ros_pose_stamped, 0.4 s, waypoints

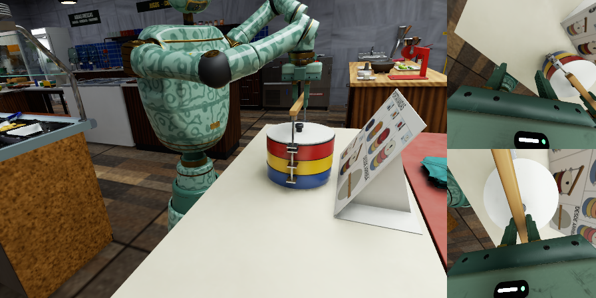R 505 10 254, 0 0 -100, 97 24 0, 19. L 376 260 321, 1 1 -100, 70 -71 0, 60. Base. Camera 817 -769 446, -59 72 -38, 79 61 -7
right_pose: {position: {x: 0.5053, y: 0.0103, z: 0.2539}, orientation: {x: 0.615, y: 0.789, z: 0.001, w: 0.000}}
right_gripper: {position: 0.0194}
left_pose: {position: {x: 0.3755, y: 0.2603, z: 0.3210}, orientation: {x: -0.925, y: -0.379, z: -0.004, w: 0.001}}
left_gripper: {position: 0.0599}
base: {forward: 0.0000, left: 0.0000, turn_left: 0.000}

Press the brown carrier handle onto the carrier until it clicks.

right_pose: {position: {x: 0.5059, y: 0.0104, z: 0.2594}, orientation: {x: 0.615, y: 0.789, z: -0.001, w: 0.000}}
right_gripper: {position: 0.0000}
left_pose: {position: {x: 0.3756, y: 0.2604, z: 0.3214}, orientation: {x: -0.925, y: -0.379, z: -0.004, w: 0.001}}
base: {forward: 0.0001, left: 0.0000, turn_left: 0.000}
